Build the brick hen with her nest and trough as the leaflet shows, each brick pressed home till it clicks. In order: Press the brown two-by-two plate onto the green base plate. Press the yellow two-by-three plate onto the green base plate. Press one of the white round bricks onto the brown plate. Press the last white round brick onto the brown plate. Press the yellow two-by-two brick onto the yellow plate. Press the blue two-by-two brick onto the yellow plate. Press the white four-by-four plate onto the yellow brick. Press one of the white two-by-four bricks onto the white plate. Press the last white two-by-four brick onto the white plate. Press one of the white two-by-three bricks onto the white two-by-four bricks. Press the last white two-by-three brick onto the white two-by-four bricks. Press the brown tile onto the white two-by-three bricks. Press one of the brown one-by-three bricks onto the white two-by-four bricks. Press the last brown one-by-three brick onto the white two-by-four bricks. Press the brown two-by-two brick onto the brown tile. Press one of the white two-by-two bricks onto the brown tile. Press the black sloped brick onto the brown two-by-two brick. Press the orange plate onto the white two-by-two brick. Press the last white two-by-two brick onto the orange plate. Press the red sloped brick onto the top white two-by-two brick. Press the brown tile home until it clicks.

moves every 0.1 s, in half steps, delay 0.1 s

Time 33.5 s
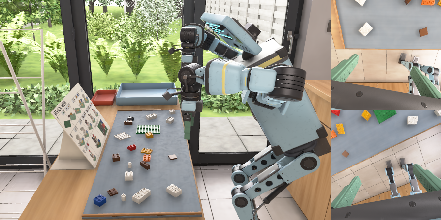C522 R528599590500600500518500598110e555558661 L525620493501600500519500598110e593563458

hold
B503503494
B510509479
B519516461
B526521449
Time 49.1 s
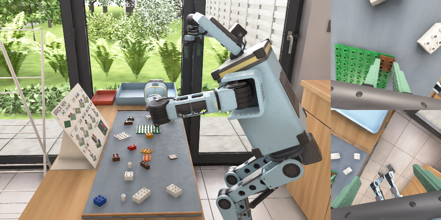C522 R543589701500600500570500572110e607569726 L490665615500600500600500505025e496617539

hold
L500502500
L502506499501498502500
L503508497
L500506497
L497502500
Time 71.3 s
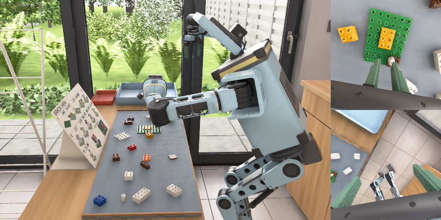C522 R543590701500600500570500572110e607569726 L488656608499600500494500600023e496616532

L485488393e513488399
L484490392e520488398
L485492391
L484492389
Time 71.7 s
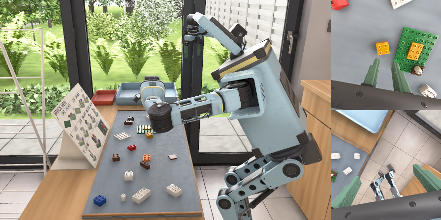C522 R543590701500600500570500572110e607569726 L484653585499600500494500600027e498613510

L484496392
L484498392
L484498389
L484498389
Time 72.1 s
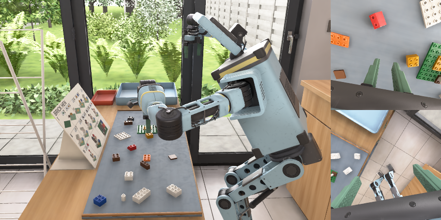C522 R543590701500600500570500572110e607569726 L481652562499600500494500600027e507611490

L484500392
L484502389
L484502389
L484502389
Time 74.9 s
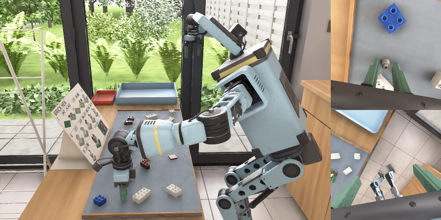C522 R543590701500600500570500572110e607569726 L465669462500600500493500600027e540598458

L500500500
L500500500500500500481
hold
hold
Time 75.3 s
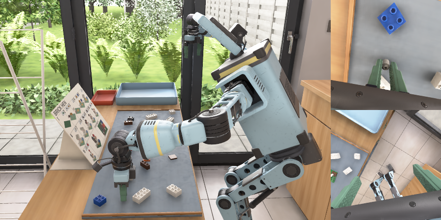C522 R543590701500600500570500572110e607569726 L465669462500600500493500600015e540598458

hold
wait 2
L500480500
L501458504
L503454526500496500500
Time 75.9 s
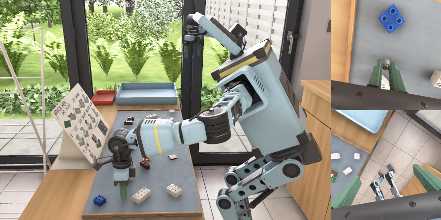C522 R542590701500600500570500572110e607569726 L465666462500600500493500600015e540597457

L508462553500494500500
L512468578500490500500
L513472595502486499500
L515478604502486499500
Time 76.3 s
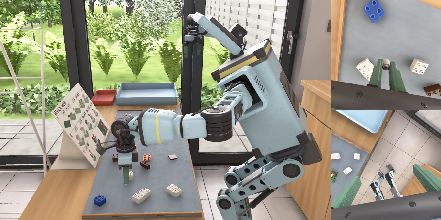C522 R543590701500600500570500572110e607569726 L467658475500600500487500599015e542595457

L517482605502486499500
L517484605502484499500
L517488605502484499500
L517492605502486499500
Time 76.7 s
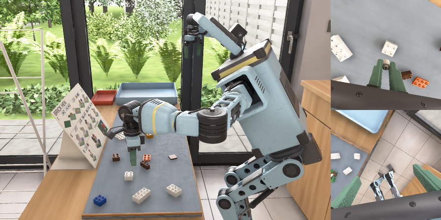C522 R543590701500600500570500572110e607569726 L471654497500600500476500597015e539597458

L517494605502486499500
L518494607500484500500e454524530
L517494605500484500500
L517494605503486500500
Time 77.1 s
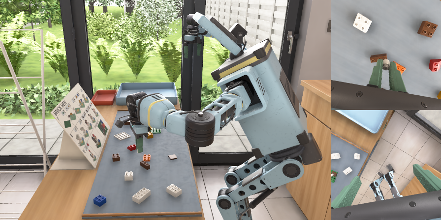C522 R543589701500600500570500572110e607569726 L475652520500600499465501594015e530603464

L517496605502486499500
L517496605500484500500
L518498607500484500500
L520500606502486499500
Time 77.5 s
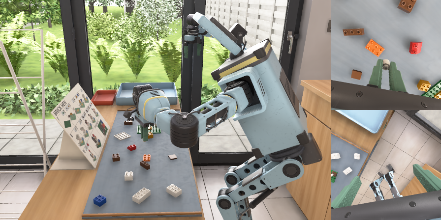C522 R543590701500600500570500572110e607569726 L479651543500600500454500589015e518610475

L520500606502486499500e447522577
L518500604500486500500e450512580
L517500605500484500500e452498581
L517502605502484499500e458498584
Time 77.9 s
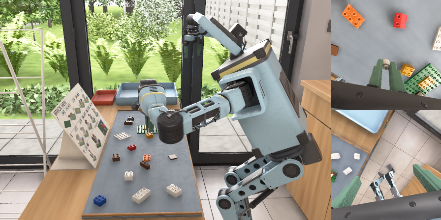C522 R543590701500600500570500572110e607569726 L483651566500600500445500583015e506615492

L517502605502486499500e463494587
L518504604501486502500e467488589
L518506604501484502500e474494594
L518508604500484500500e482506598
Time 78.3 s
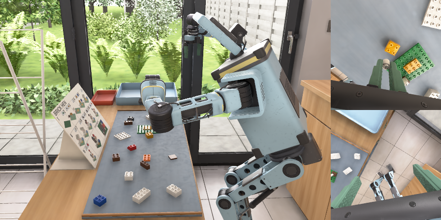C522 R543590701500600500570500572110e607569726 L487652589500600500436500576015e498613511

L517510603500486500500e489508600
L516514595501488502500e495508592
L514518587501488502500e500508582
L512524565501490502500e504508561
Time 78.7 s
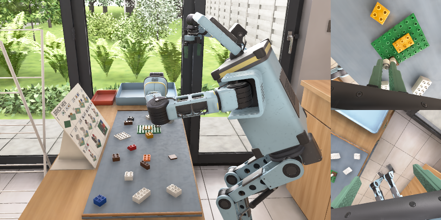C522 R543590701500600500570500572110e607569726 L491654610500600500428500569015e495614532

L507528543501494502500
L502528522
L502528506
L500522500
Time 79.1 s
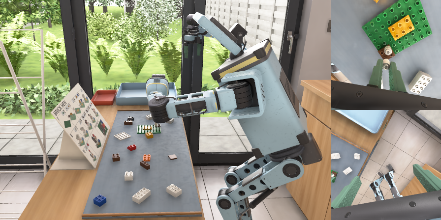C522 R543590701500600500570500572110e607569726 L492660619499600500425500566015e496616542

L500514500
L500506500
hold
hold
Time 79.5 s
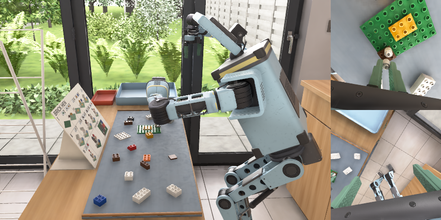C522 R543590701500600500570500572110e607569726 L493663619499600500425499566015e497618542

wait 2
L497504497
L498506494
L499506496
L499506498
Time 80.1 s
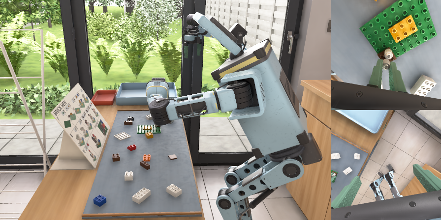C522 R543590701500600500570500572110e607569726 L492664618499600500425499566015e497619541

L500508500499498498500
L500510500
L500514500500500500500
L500516500
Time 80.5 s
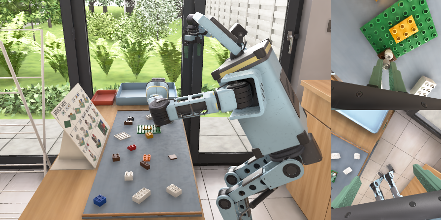C522 R543589701500600500570500572110e607569726 L492664618500600500425500566015e497619541

L500520500
L500522500
L500522500
hold
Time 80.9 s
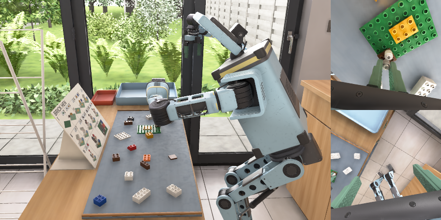C522 R543589701500600500570500572110e607569726 L492664618499600500425499566015e497619541

hold
hold
L500506500
L500494500
L500492500
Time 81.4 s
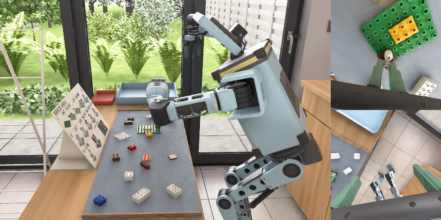C522 R543590701500600500570500572110e607569726 L492664618500600500425500566015e497619541

hold
hold
hold
hold
L501500502491500508500
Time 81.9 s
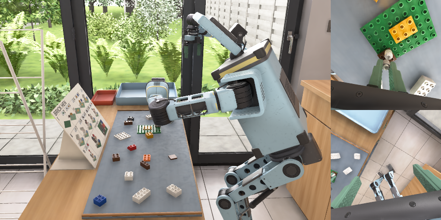C522 R543589701500600500570500572110e607569726 L492663618500600500425500566015e497619541

L504498505481500515500
L502498506486500511500
hold
L499504498
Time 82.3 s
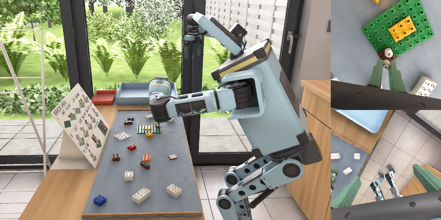C522 R543590701500600500570500572110e607569726 L493663619493599492425500566015e497617546

L500506497
L500506497
L500506497
L498504501
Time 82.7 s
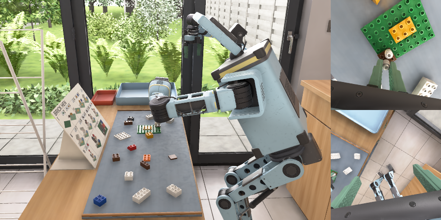C522 R543590701500600500570500572110e607569726 L492664618493599491425500566015e497618546

L498502504
L501502504
L504502502
L502506499
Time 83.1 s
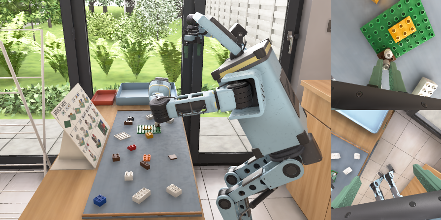C522 R543590701500600500570500572110e607569726 L492664618493599491425500566015e497618546

L499508498
L499512498
L499514498
L499516498
